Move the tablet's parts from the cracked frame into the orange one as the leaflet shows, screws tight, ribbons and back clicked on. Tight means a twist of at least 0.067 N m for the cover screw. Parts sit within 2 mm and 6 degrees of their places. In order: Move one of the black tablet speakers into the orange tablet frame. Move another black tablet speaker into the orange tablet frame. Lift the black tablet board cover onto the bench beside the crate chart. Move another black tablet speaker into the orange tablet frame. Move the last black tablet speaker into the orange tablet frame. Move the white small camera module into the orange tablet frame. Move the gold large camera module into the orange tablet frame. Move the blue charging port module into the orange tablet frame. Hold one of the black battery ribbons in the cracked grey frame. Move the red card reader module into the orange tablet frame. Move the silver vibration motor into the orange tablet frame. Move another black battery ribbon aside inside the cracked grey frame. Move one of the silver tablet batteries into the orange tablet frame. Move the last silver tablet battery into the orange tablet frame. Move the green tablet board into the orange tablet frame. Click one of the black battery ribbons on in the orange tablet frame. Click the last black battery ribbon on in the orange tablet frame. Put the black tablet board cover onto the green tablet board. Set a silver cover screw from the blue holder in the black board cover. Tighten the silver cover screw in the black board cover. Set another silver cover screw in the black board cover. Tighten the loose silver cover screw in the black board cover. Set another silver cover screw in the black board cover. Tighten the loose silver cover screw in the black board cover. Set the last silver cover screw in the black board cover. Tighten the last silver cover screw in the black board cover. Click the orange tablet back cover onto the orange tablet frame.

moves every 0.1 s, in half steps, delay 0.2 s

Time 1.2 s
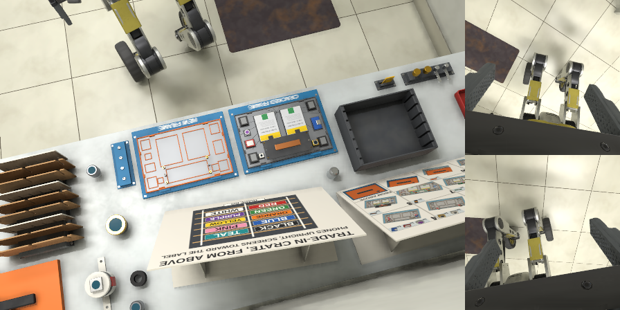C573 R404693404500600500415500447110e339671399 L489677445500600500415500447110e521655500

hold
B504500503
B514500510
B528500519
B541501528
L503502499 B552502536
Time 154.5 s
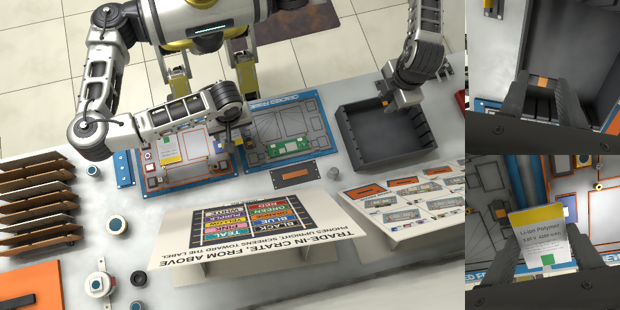C573 R483738338501600500404501472057e412683318 L588724354500600500524500403033e601685423

R446500489502504501500e442496512
R454502491500504500500
R460506491
R467512494
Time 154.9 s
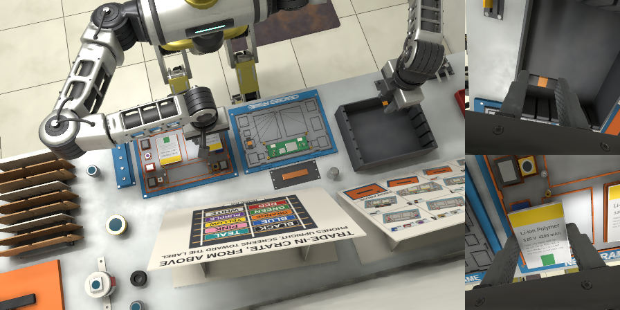C573 R471738336500600500403500476057e399683320 L588723354500600500524500403033e601684424

R476514496
R488514497
R496512500
R500508500
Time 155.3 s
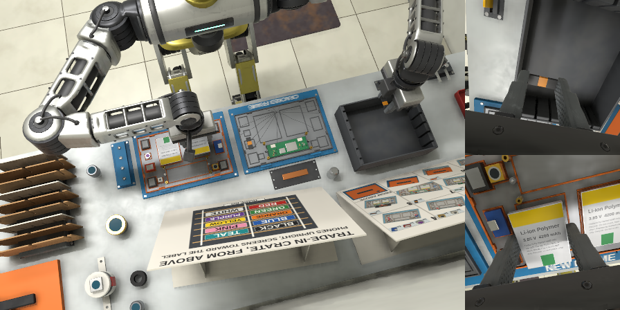C573 R464741334500600500403500476057e393685322 L588724354500600500524500403033e601684424

R500506500
hold
hold
hold
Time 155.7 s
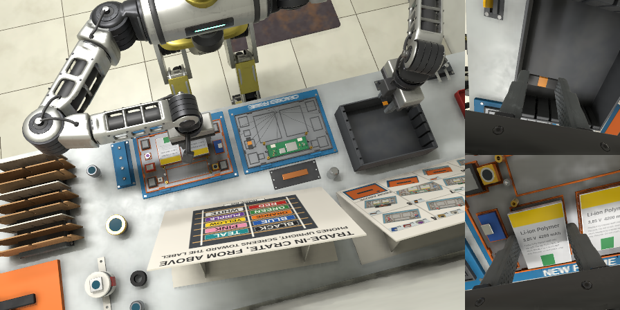C573 R464743335500600500403500476057e393686322 L588724354500600500524500403033e601684424

hold
R500500500
R498502499
hold
R498502499
hold
R500502500
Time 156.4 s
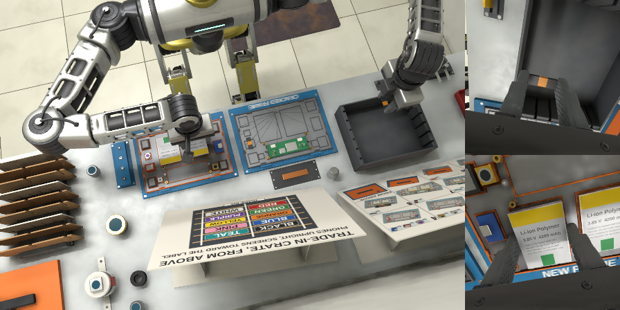C573 R464743334500600500403500476057e393686322 L588724354500600500524500403033e601684424

R500504500
hold
R500502500
hold
hold
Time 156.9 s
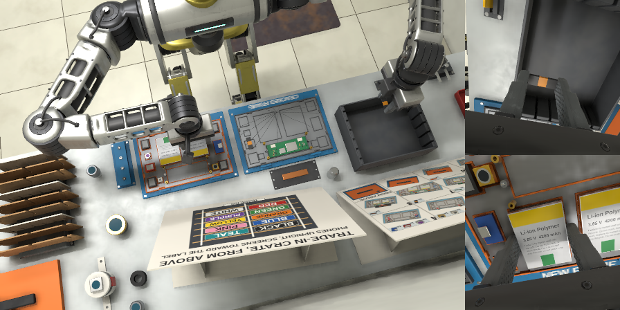C573 R464744334500600500403500476057e393687322 L588724354500600500524500403033e601684424

hold
R499500502
hold
R500502500
R502504501
R502504501
